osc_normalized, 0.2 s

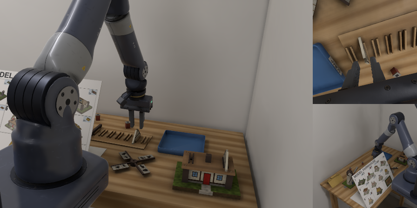R 514 -28 892, 18 2 -98, -7 100 0, 26. Base. Camera -396 -392 1305, 90 29 -32, 32 -94 6

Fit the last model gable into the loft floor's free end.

[0.011, 0.007, -0.112, 0.000, 0.000, 0.000, 0.53, 0.000, 0.000, 0.000]
